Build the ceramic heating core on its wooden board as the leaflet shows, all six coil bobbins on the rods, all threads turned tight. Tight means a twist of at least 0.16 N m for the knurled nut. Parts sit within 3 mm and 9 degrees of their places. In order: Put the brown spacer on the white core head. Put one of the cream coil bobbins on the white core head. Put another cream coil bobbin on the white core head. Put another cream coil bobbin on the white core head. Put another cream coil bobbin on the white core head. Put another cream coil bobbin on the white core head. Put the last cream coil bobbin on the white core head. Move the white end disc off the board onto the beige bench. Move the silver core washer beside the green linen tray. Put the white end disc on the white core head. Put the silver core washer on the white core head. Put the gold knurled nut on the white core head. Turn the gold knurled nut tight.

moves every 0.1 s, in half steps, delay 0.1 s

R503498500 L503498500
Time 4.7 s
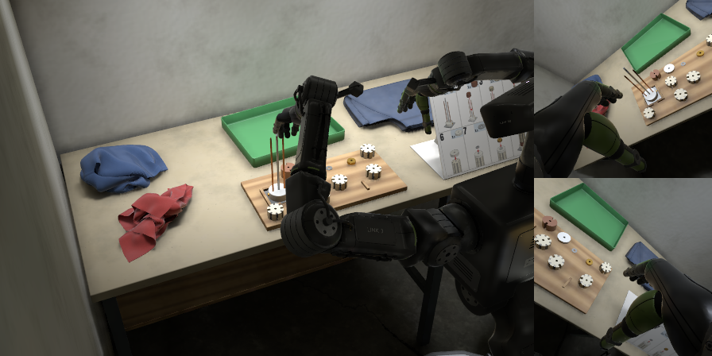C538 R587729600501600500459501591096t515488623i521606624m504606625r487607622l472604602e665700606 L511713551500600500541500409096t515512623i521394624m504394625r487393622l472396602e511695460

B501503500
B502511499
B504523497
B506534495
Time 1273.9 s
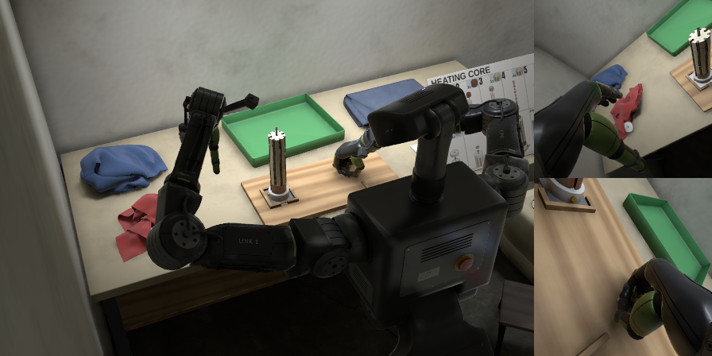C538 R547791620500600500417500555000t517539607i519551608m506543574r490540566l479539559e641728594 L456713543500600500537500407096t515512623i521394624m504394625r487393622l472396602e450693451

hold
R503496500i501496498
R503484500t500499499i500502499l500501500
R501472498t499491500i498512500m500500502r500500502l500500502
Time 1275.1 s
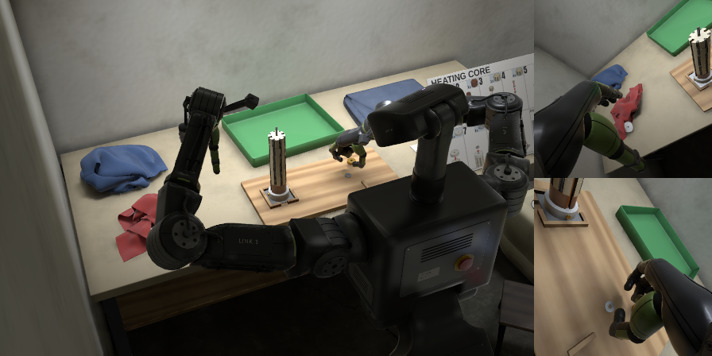C538 R547781620500600500417500555018t517524607i517570608m506543574r490540566l479539560e642723594 L456713543500600500537500407096t515512623i521394624m504394625r487393622l472396602e450693451

R505532496
R505540496
R504536498e499510502
R504528498
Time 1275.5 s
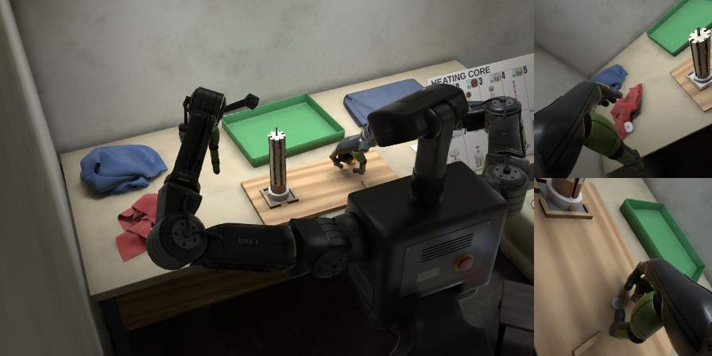C538 R547787620500600500417500555018t517524607i517570608m506543574r490540566l479539560e642726594 L456713544500600500537500407096t515512623i521394624m504394625r487393622l472396602e450693451

R504518498
hold
hold
R500498500
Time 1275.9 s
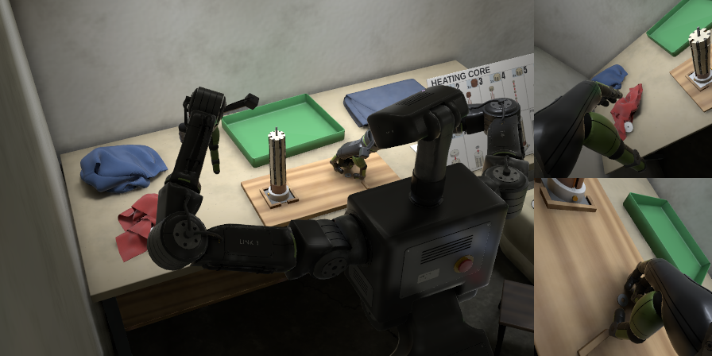C538 R548791620500600500417500555018t517524607i517570608m506543574r490540566l479539560e642727594 L456713544500600500537500407096t515512623i521394624m504394625r487393622l472396602e451693451

hold
Rt500505500i500495500
hold
Ri500495500
Ri501495500
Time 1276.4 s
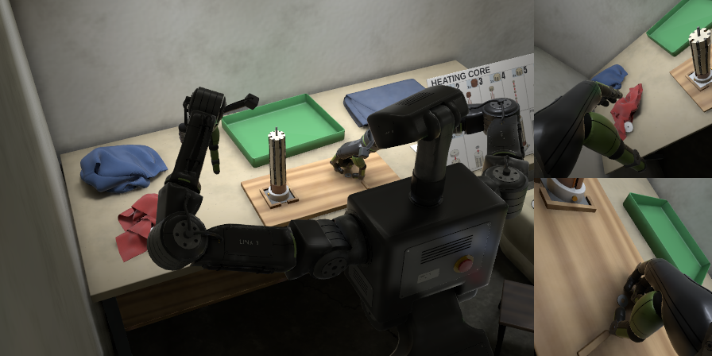C538 R548791620500600500417500555012t517528607i517566608m506543574r490540566l479539560e642727594 L456713543500600500537500407096t515512623i521394624m504394625r487393622l472396602e451693451

Ri501495500
Rt501501500i501495500
Rt500503500i500495500
Rt500504500i500495500
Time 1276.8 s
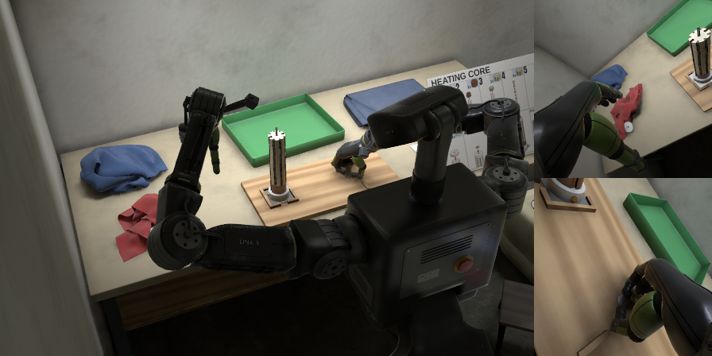C538 R548791620500600500417500555008t517529607i518561608m507543574r490540566l479539560e642727594 L456713543500600500537500407096t515512623i521394624m504394625r487393622l472396602e451693451

Rt500504500i500495500
Rt500504500i501494500
Rt500503500i501495500
Rt500503499i501495499
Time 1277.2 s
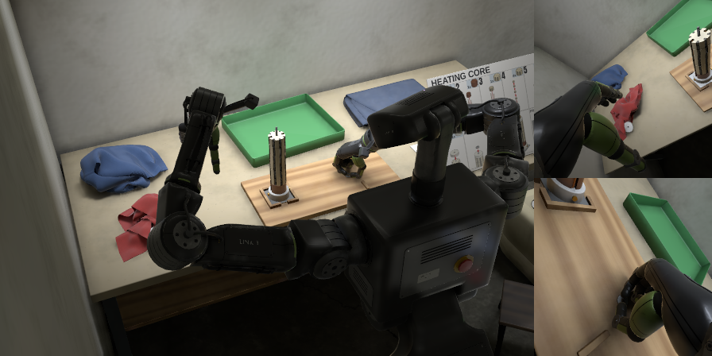C538 R548791620500600500417500555000t517534607i519555608m507543574r490540566l479539560e642727594 L456713543500600500537500407096t515512623i521394624m504394625r487393622l472396602e451693451

Rt500503499
Rt500503500
Rt500503500
Rt500504500
Rt500505500
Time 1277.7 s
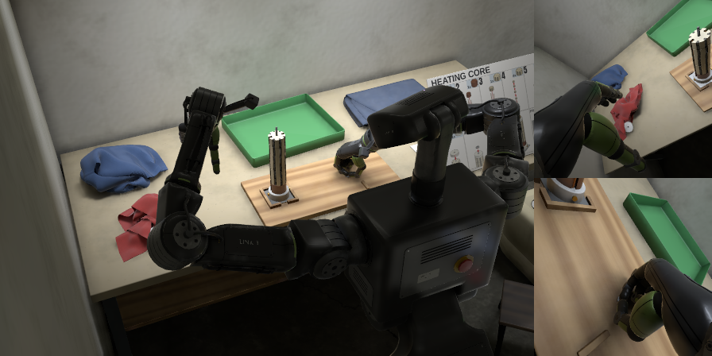C538 R548791620500600500417500555000t517538607i519551608m507543574r490540566l479539560e642727594 L456713543500600500537500407096t515512623i521394624m504394625r487393622l472396602e451693451

Rt500505500
Rt500502499i500497499m500500499r500500499l500500499
R503496500t501501498m500500498r500500498l500500498
R503486500t501496500i500502499l500500499
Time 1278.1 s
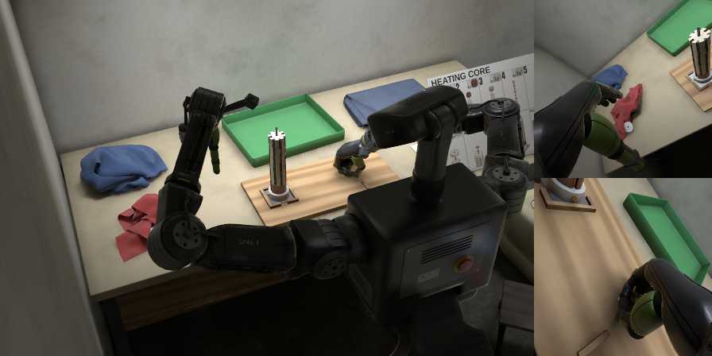C538 R548791620500600500417500555000t517540607i519551608m507543574r491540565l479539559e642727594 L456713543500600500537500407096t515512623i521394624m504394625r487393622l472396602e451693451

R503472500t500490500i498512500m500501500r499500500
R502464497t499488499i498516500m500500501l500500501
R502462497t499489499i498516500r500500502
R501464498t500491500r500500501
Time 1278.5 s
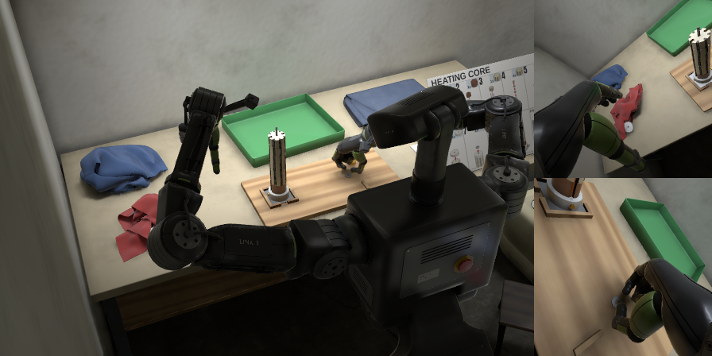C538 R548785619500600500417500555009t517530606i518564608m507543574r490540565l478539559e642725594 L456713544500600500537500407096t515512623i521394624m504394625r487393622l472396602e451693451

R503468500
R503480500
Rt500499500
hold
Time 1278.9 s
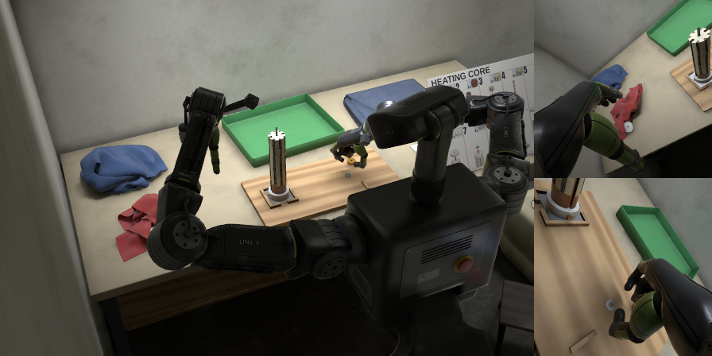C538 R548780620500600500417500555018t517523606i517570608m507543574r490540566l478539559e643723594 L456713543500600500537500407096t515512623i521394624m504394625r487393622l472396602e451693451

hold
R502516501
R502532501
R500540500
R501538498
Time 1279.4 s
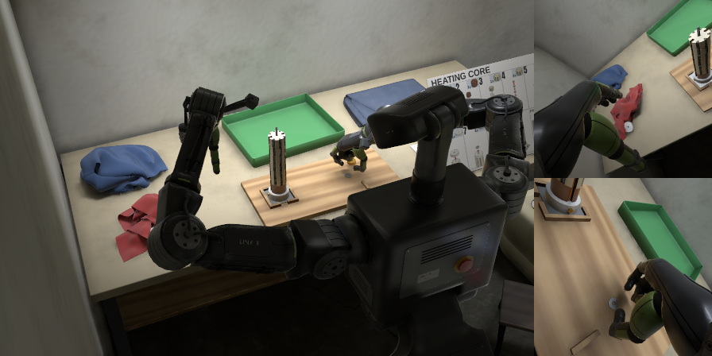C538 R548786620500600500417500555019t517523606i517570608m507543574r490540566l478539559e642726594 L456713543500600500537500407096t515512623i521394624m504394625r487393622l472396602e451693451

R501530498
R501520498
hold
R503500500
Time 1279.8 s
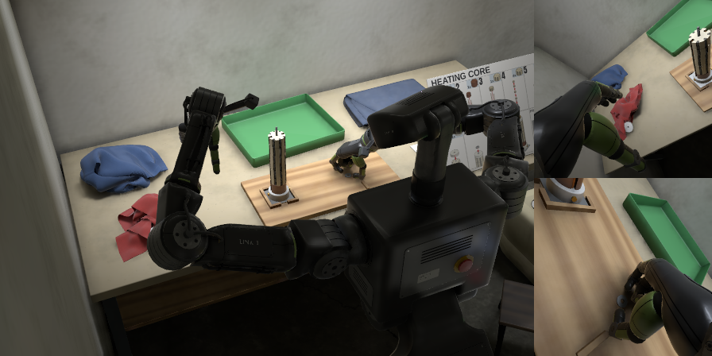C538 R547791620500600500417500555019t517523606i517570608m507543574r490540566l478539559e642729594 L456713544500600500537500407096t515512623i521394624m504394625r487393622l472396602e451693451

R503498500
hold
Rt500505500i500495500
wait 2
Ri500495500
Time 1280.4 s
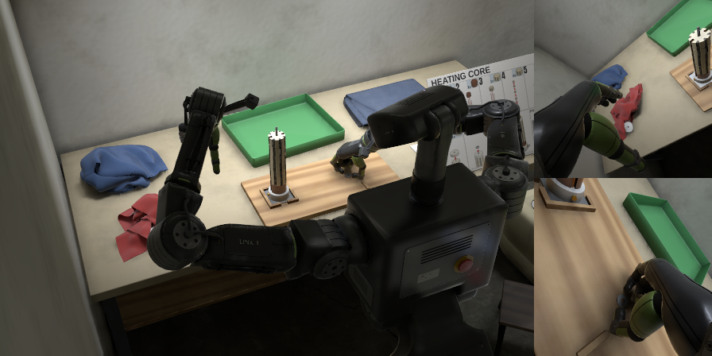C538 R548791620500600500417500555012t517528606i517566608m507543574r490540566l478539559e642729594 L456713543500600500537500407096t515512623i521394624m504394625r487393622l472396602e451693451

Rt500501500i500495500
Rt500502500
Rt501503500i501495500
Rt501504500i501495500
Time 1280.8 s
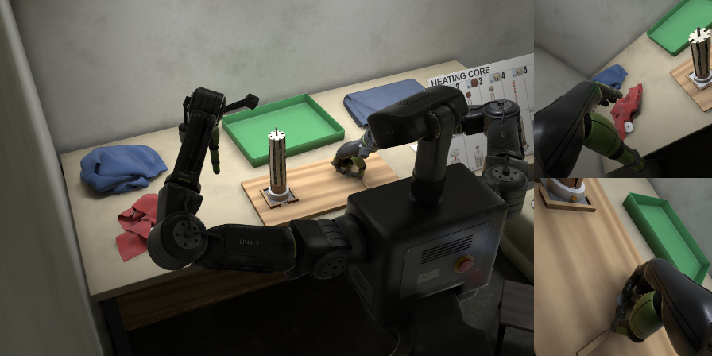C538 R548791620500600500417500555007t517530607i518561608m507543574r490540566l478539559e642729594 L456713543500600500537500407096t515512623i521394624m504394625r487393622l472396602e451693451

Rt500504500i500495500
Rt500504500i501495500
Ri501495500
Rt500503500i501495500
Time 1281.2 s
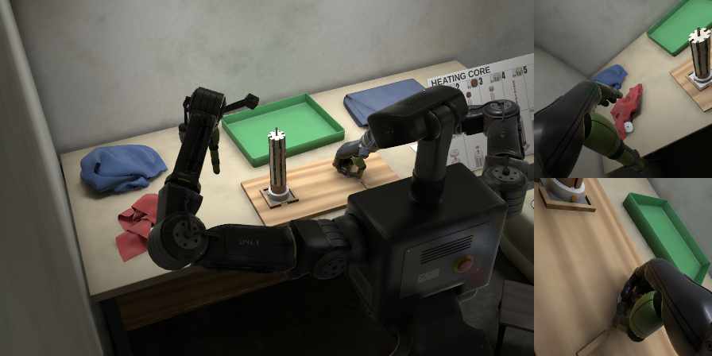C538 R548791620500600500417500555000t518535607i519555608m507543574r490540566l478539559e642729594 L456713543500600500537500407096t515512623i521394624m504394625r487393622l472396602e451693451

Rt500503500
Rt500500499i500498499
Rt500503498i500496498m500500498r500500497l501500498
Rt500503498m500500497
Rm500500497r500500497l501500497
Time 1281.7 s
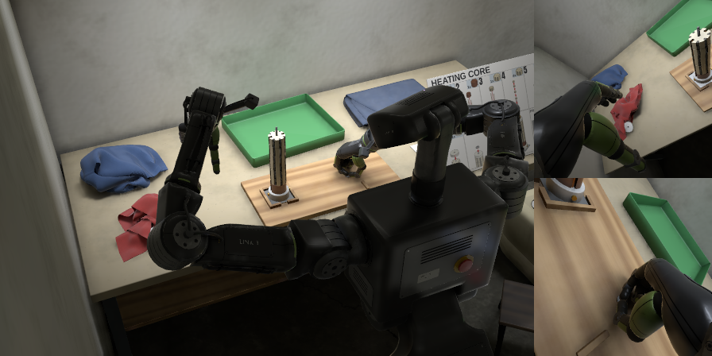C538 R548791620500600500417500555000t518537606i519551607m507543573r490540566l478539559e642729594 L456713543500600500537500407096t515512623i521394624m504394625r487393622l472396602e451693451

Rt500502500i500499500m500500497r500500497l501500498
Rm500500497r500500497l500500498
R501496498e500494500
R501486498t500498500i499504500m499500500r500501500
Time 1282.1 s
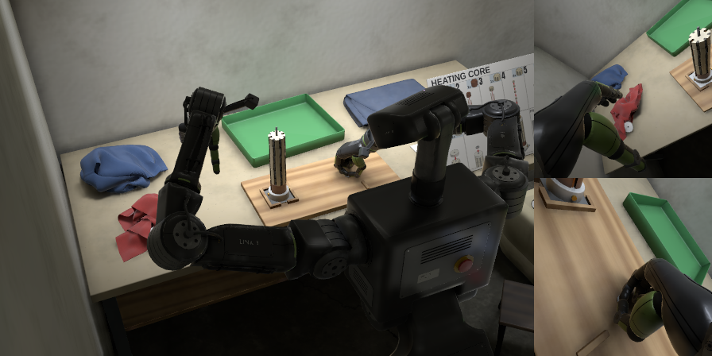C538 R548791620500600500417500555000t517538606i519550608m507543569r490540561l479539555e642728594 L456713543500600500537500407096t515512623i521394624m504394625r487393622l472396602e451693451

R503474500t500493499i498513500m499500502r500500503l500500502
R503466500t499489500i498516500m500499504r500500504l500500504
R501460498t500488501i498516500r500500504
R501462498t500491502m500500502r500500502
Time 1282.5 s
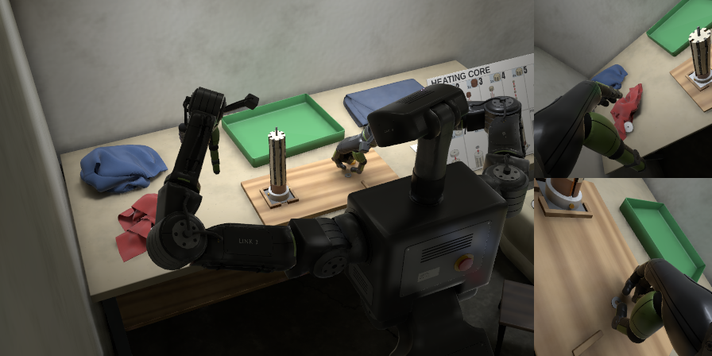C538 R547786620500600500417500555008t517530605i518563608m506543571r490540564l478539558e642726594 L456713544500600500537500407096t515512623i521394624m504394625r487393622l472396602e450693451

R503468500t500496500m500501502r500500502
R503480500t500498500r500500501
hold
hold
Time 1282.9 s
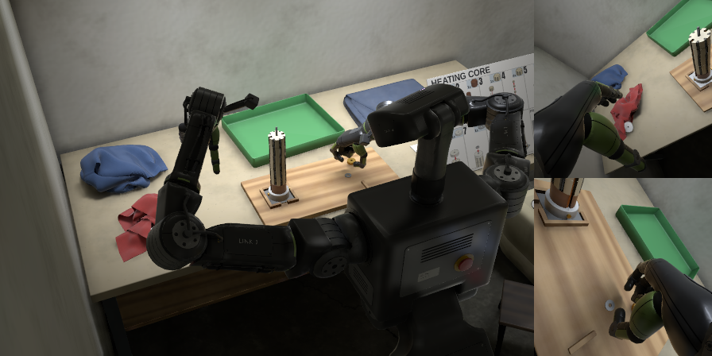C538 R547780620500600500417500555018t517524606i517570607m506543574r490540566l478539559e643723594 L456713543500600500537500407096t515512623i521394624m504394625r487393622l472396602e450693451

hold
R503514500
R504532498e497508500
R502540497
R501536498
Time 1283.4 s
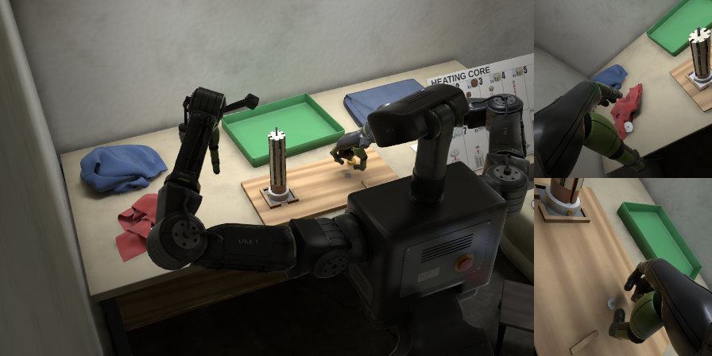C538 R548784620500600500417500555018t517523606i517570607m506543574r490540566l478539559e643724594 L456713543500600500537500407096t515512623i521394624m504394625r487393622l472396602e451693451

R501528498
R501518498
R503508500
R503502500
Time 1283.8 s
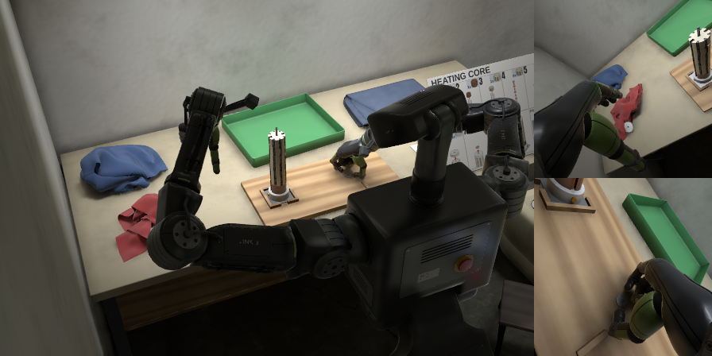C538 R548791620500600500417500555018t517523606i517570607m506543574r490540566l478539559e642728594 L456713544500600500537500407096t515512623i521394624m504394625r487393622l472396602e451693451

hold
hold
Rt500505500i500495500
hold
hold
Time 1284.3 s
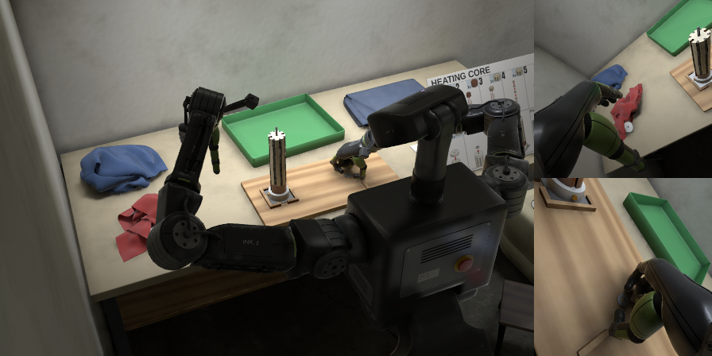C538 R548791620500600500417500555017t517524606i517569607m506543574r490540566l478539559e642728594 L456713543500600500537500407096t515512623i521394624m504394625r487393622l472396602e451693451

Ri500495500
Rt500502500i500495500
hold
Rt500503500i500495500
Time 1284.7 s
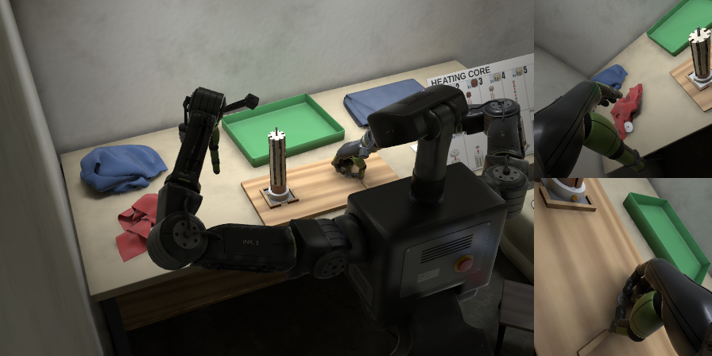C538 R548791620500600500417500555009t517529607i518562608m507543574r490540566l478539559e642728594 L456713543500600500537500407096t515512623i521394624m504394625r487393622l472396602e451693451

Rt500503500i500495500
Rt500503500i500495500
Rt500503500i500495500
Rt500504500i500495500
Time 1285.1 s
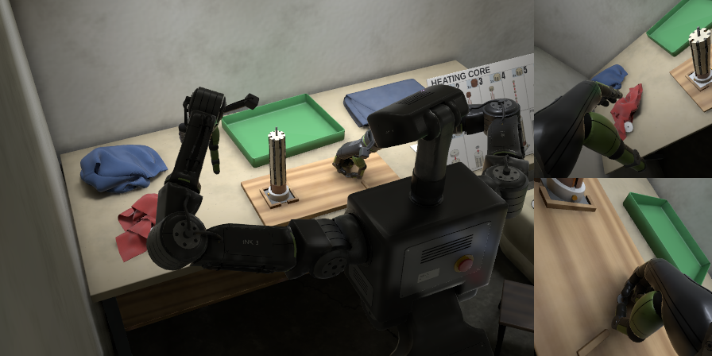C538 R548791620500600500417500555002t517533607i518557608m507543574r490540566l478539559e642728594 L456713543500600500537500407096t515512623i521394624m504394625r487393622l472396602e451693451

Ri500495500
Rt500504500i500496500
Rt500503500
Rt500503500
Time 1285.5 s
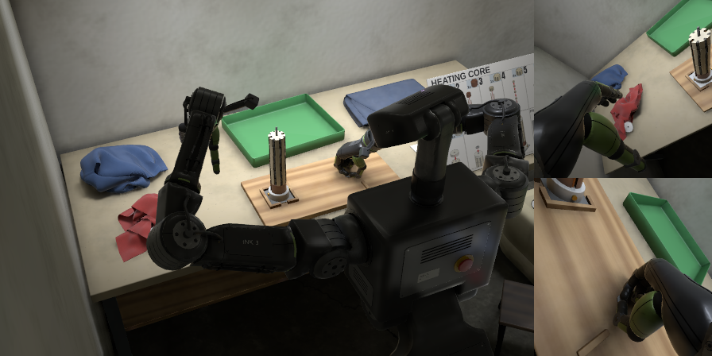C538 R548791620500600500417500555000t517537607i519552608m507543574r490540566l478539559e642728594 L456713543500600500537500407096t515512623i521394624m504394625r487393622l472396602e451693451

Rt500504500
Rt500505499
Rt500501499i500498499
Rt501502498i501497498m500500498r500501498l501500499
R501496498r500500498l501500498
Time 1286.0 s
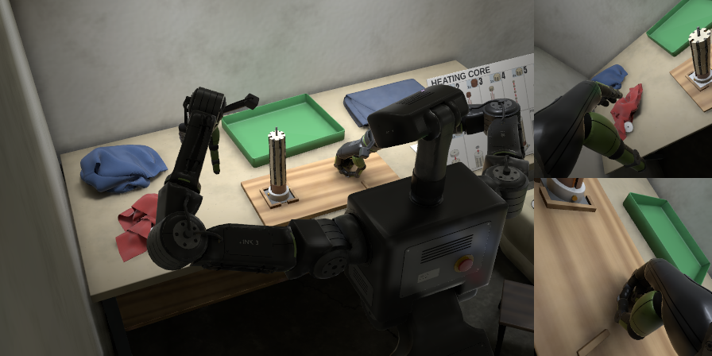C538 R548791620500600500417500555000t517539607i519551608m507543573r490540566l479539559e642728594 L456713543500600500537500407096t515512623i521394624m504394625r487393622l472396602e451693451

R501486498t501498499i500503499l500500499
R501472498t500491500i498512500m500500501r500500501l500500501
R503464500t499486500i498518500m500500502
R503462500t499489499i498516500
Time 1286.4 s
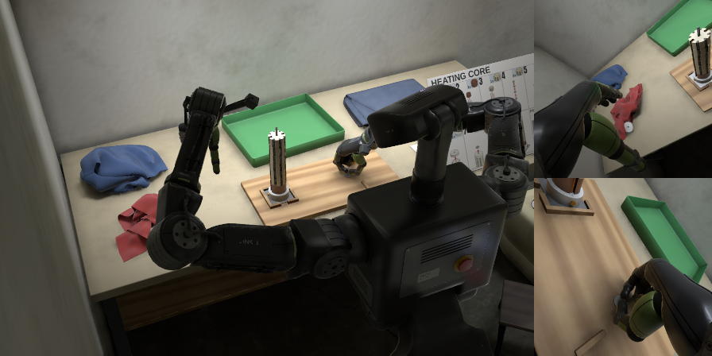C538 R548787620500600500417500555005t518532606i518561608m507543573r490540565l479539559e643726594 L456713544500600500537500407096t515512623i521394624m504394625r487393622l472396602e451693451

R503464500t500492501
R503468500t500496500
R501480498
hold
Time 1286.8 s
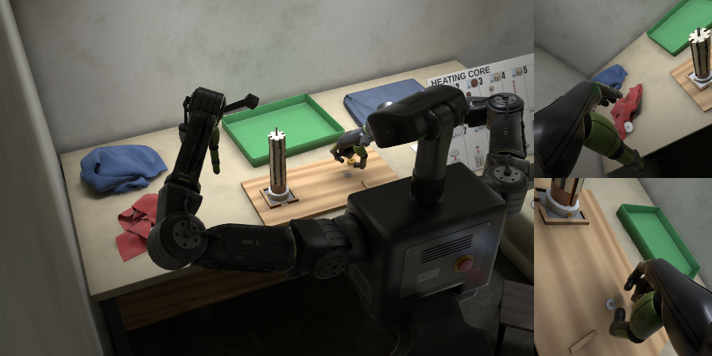C538 R548780620500600500417500555018t517524606i517570607m507543574r490540566l479539559e643723594 L456713543500600500537500407096t515512623i521394624m504394625r487393622l472396602e451693451

hold
R503498500
R503500500
R503514500
R501532498
R502540497e496516502
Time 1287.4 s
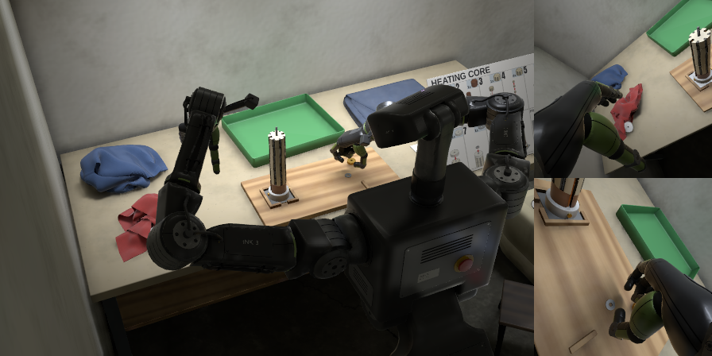C538 R548783620500600500417500555018t517524606i517570607m507543574r490540566l479539559e643725594 L456713543500600500537500407096t515512623i521394624m504394625r487393622l472396602e451693451

R502538497e497512500
R501528498
R501518498
R501508498
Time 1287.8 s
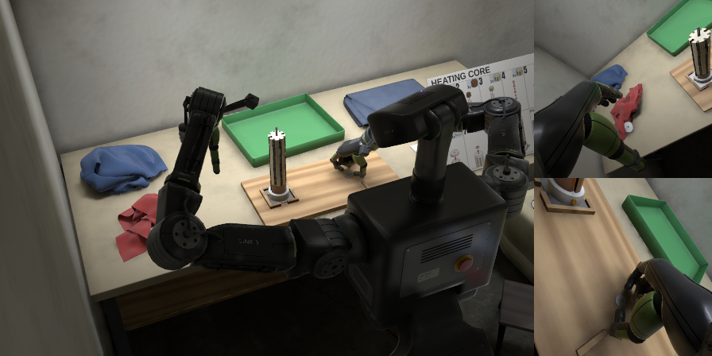C538 R548790619500600500417500555018t517524606i517570607m507543574r490540566l479539559e642727594 L456713544500600500537500407096t515512623i521394624m504394625r487393622l472396602e451693451

hold
R503498500
hold
Rt500504500i500495500
R501498498
hold
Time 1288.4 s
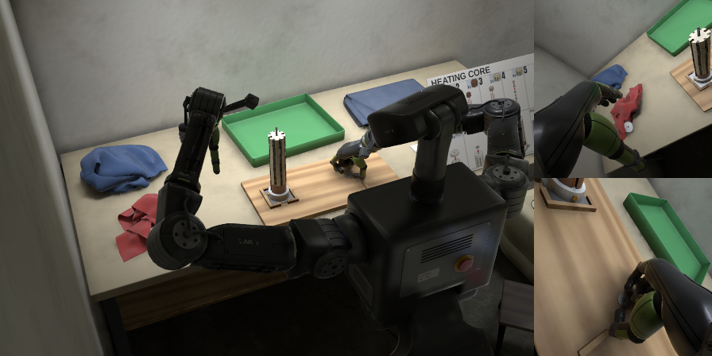C538 R548791619500600500417500555016t517525606i517568607m507543574r490540566l479539559e642728594 L456713543500600500537500407096t515512623i521394624m504394625r487393622l472396602e451693451

Rt500503500i500495500
hold
Ri500495500
Rt500502500i500495500
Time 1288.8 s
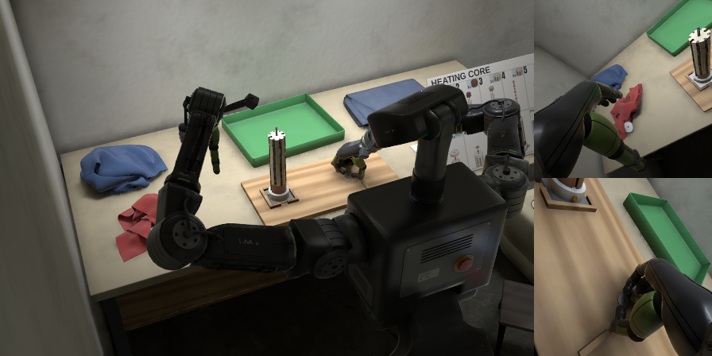C538 R548791619500600500417500555010t517529606i518563608m507543574r490540566l479539559e642728594 L456713543500600500537500407096t515512623i521394624m504394625r487393622l472396602e451693451

Rt500503500i500495500
Rt500504500i500495500
Rt501504500i501495500
Ri501495500
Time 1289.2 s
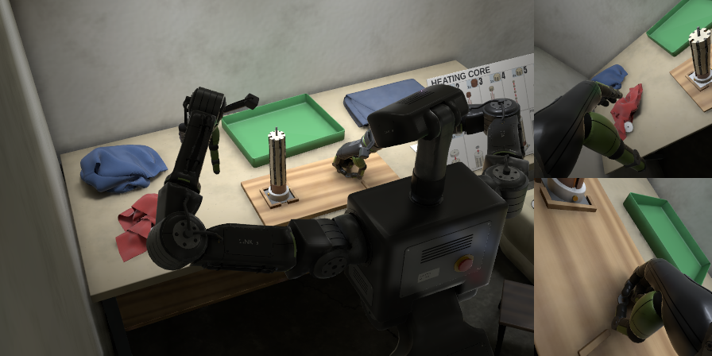C538 R548791619500600500417500555004t517532606i518558608m507543574r490540566l479539559e642728594 L456713543500600500537500407096t515512623i521394624m504394625r487393622l472396602e451693451

Rt500503500i500495500
Rt500503500i500496500
Rt499503500
Rt500504500
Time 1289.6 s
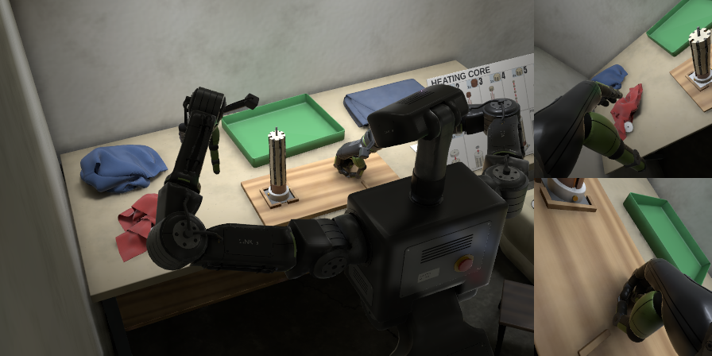C538 R548791619500600500417500555000t518536606i519552608m507543574r490540566l479539559e642728594 L456713543500600500537500407096t515512623i521394624m504394625r487393622l472396602e451693451

Rt500504500
Rt500504500
Rt500505500
Rt500501499i500498499
R503496500t501501498i501497498m500500499r500500499l500500499
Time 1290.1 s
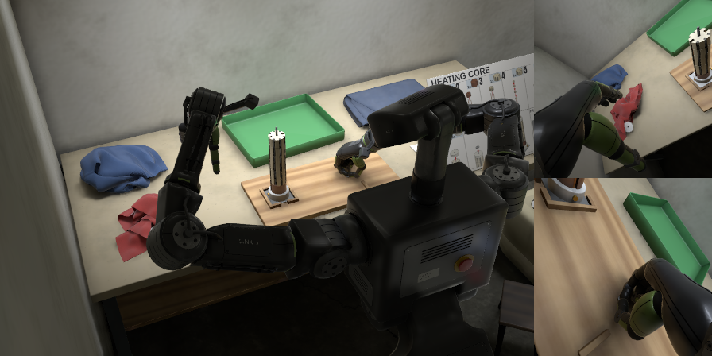C538 R548791619500600500417500555000t517540607i519552609m507543574r490540566l479539559e642728594 L456713543500600500537500407096t515512623i521394624m504394625r487393622l472396602e451693451

R503486500t500497500i500502499
R501474498t500491500i499512500m499500500r499500500l501500500
R501464498t500488499i498516500r500500501l500500501
R501462498t500487501i498516500m500500501
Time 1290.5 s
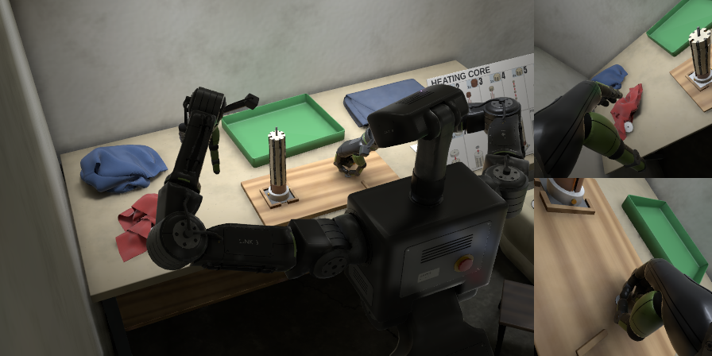C538 R548789619500600500417500555000t517537607i519554608m507543573r490540565l479539558e642726594 L456713544500600500537500407096t515512623i521394624m504394625r487393622l472396602e451693451

R503464500t500491502
R503468500t499495501i499504500
R503480500
Rt500499499
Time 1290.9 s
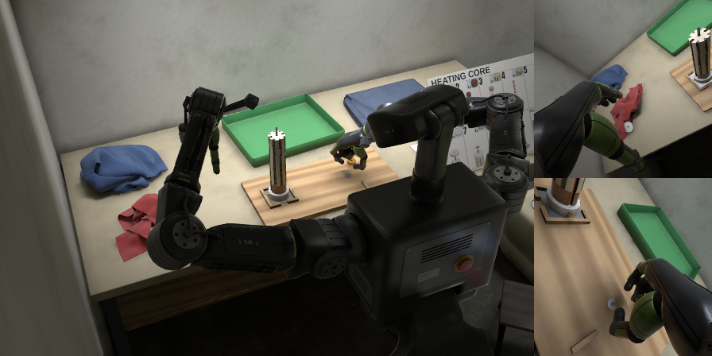C538 R548781619500600500417500555018t517524607i517570608m506543574r490540566l478539559e643723594 L456713543500600500537500407096t515512623i521394624m504394625r487393622l472396602e451693451

hold
hold
R503514500
R501532498
R500540500
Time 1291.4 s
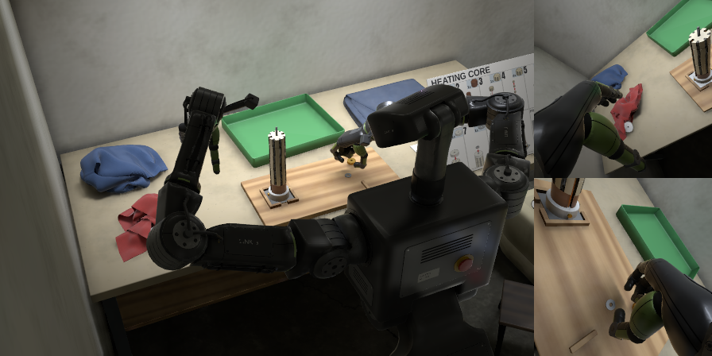C538 R548783619500600500417500555018t517524607i517570608m506543574r490540566l478539559e643725594 L456713543500600500537500407096t515512623i521394624m504394625r487393622l472396602e451693451

R500538500e493512502
R501528498
R501518498
hold
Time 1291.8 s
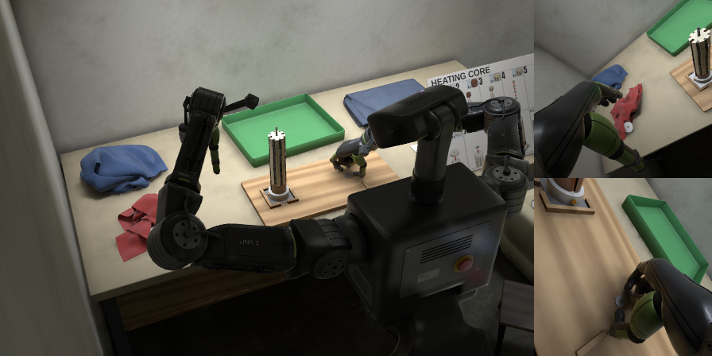C538 R547790620500600500417500555018t517524607i517570608m506543574r490540566l478539559e642727594 L456713544500600500537500407096t515512623i521394624m504394625r487393622l472396602e451693451

hold
R503498500
hold
Rt500505500i500495500
hold
Ri500495500
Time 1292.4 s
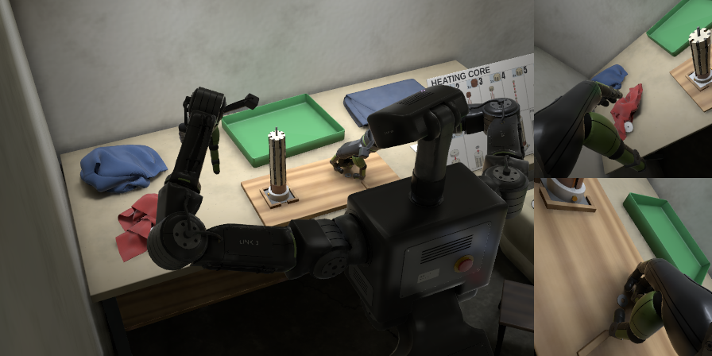C538 R548791620500600500417500555015t517525607i517568608m506543574r490540566l478539559e642727594 L456713543500600500537500407096t515512623i521394624m504394625r487393622l472396602e451693451

Ri501495500
Ri501495500
Rt501502500i501495500
Rt500503500i500495500
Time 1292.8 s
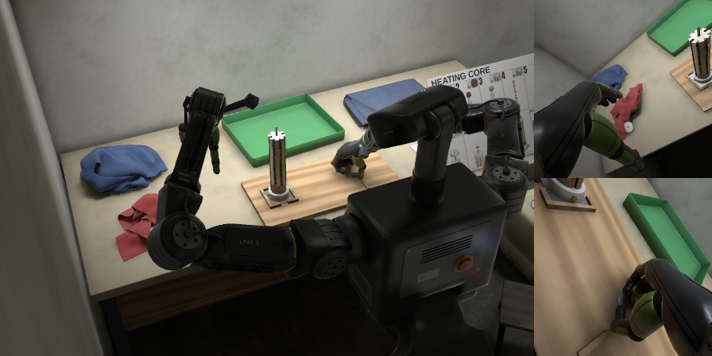C538 R548791620500600500417500555009t517529607i518562608m507543574r490540566l478539559e642727594 L456713543500600500537500407096t515512623i521394624m504394625r487393622l472396602e451693451

Rt500504500i500495500
Rt500504500i500495500
Rt500504500i501495500
Rt500504500i501495500
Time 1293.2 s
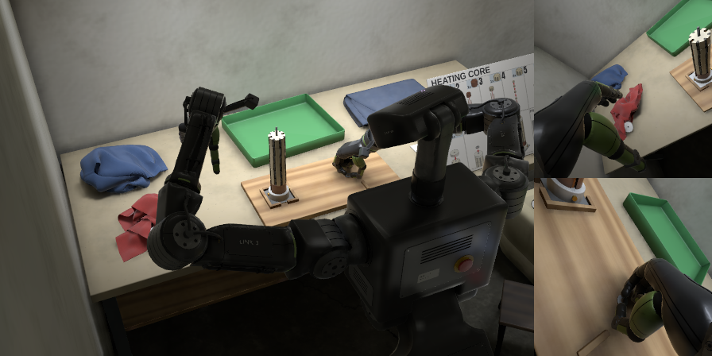C538 R548791620500600500417500555002t517533607i518556608m507543574r490540566l478539559e642727594 L456713543500600500537500407096t515512623i521394624m504394625r487393622l472396602e451693451

Ri501495499
Rt500503499
Rt500503499
Rt500504500
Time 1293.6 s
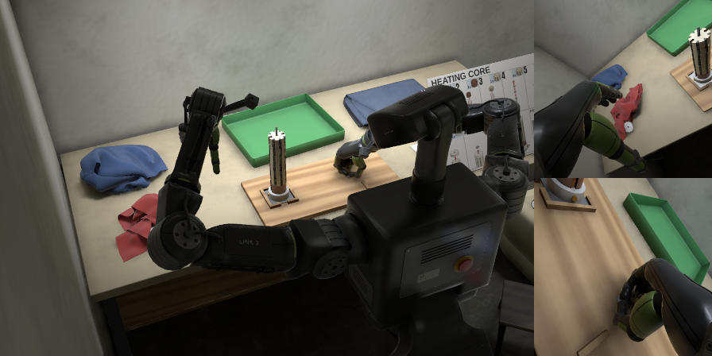C538 R548791620500600500417500555000t517537606i520551608m507543574r490540566l478539559e642727594 L456713543500600500537500407096t515512623i521394624m504394625r487393622l472396602e451693451

Rt500504500
Rt500505500
Rt500501499
Rt500502498i500497498m500500498r500500498l501500498
R501496498
R501486498t500498500i499502500
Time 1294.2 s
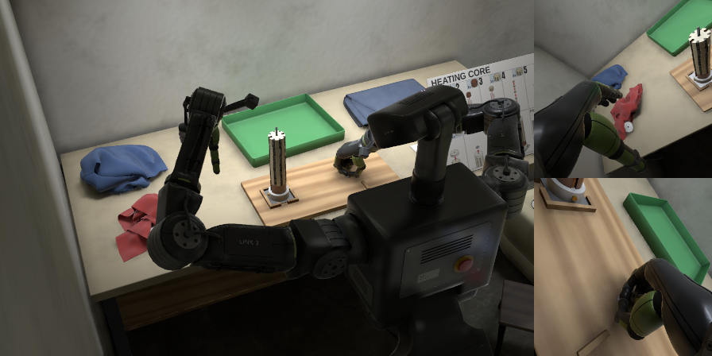C538 R548791620500600500417500555000t517540606i519551607m507543573r490540565l479539559e642727594 L456713543500600500537500407096t515512623i521394624m504394625r487393622l472396602e451693451

R501472498t500491501i498512501m500500501r500500501l500500501
R503464500t500486500i498516500m500500502
R503462500t500488499i498516500l500500502
R503462500t500491500
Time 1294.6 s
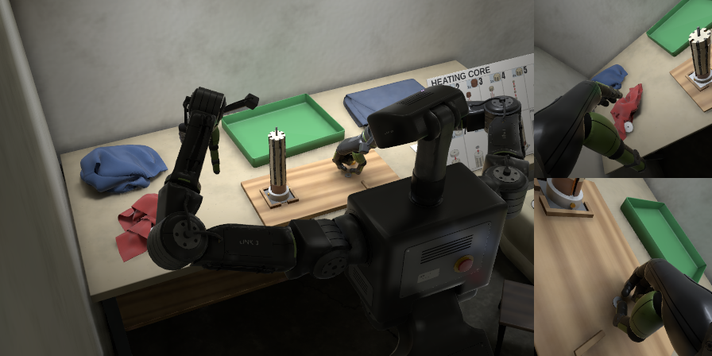C538 R548785620500600500417500555009t517530607i518563608m507543574r490540565l479539559e643725594 L456713543500600500537500407096t515512623i521394624m504394625r487393622l472396602e451693451

R504470498t500496500
R501480498
hold
hold
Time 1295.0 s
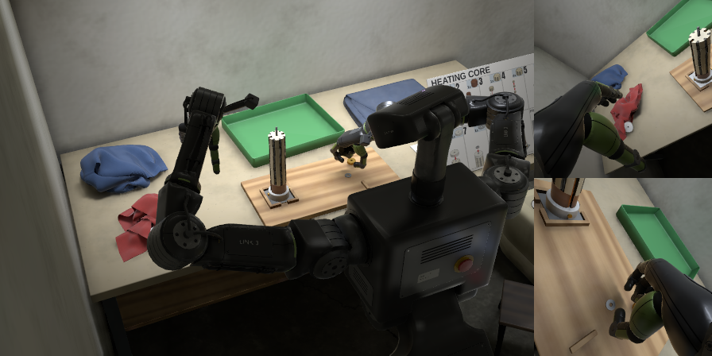C538 R547780620500600500417500555018t517524606i517570608m507543574r490540566l479539560e643723594 L456713543500600500537500407096t515512623i521394624m504394625r487393622l472396602e451693451

hold
R504516498
R504534498
R503542500
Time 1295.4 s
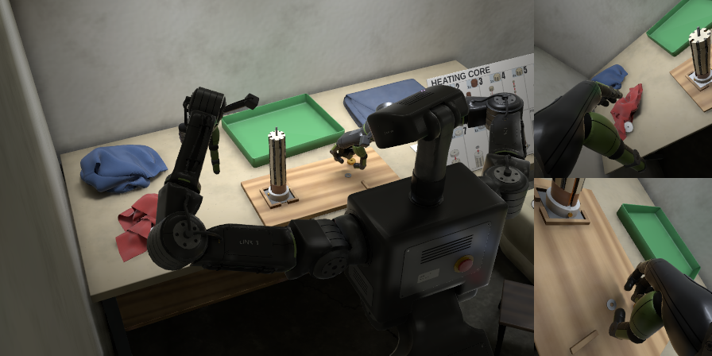C538 R548784619500600500417500555018t517524606i517570608m507543574r490540566l479539560e643725594 L456713543500600500537500407096t515512623i521394624m504394625r487393622l472396602e451693451

R503538500
R503530500e497510500
R501520498e497502500
R501508498
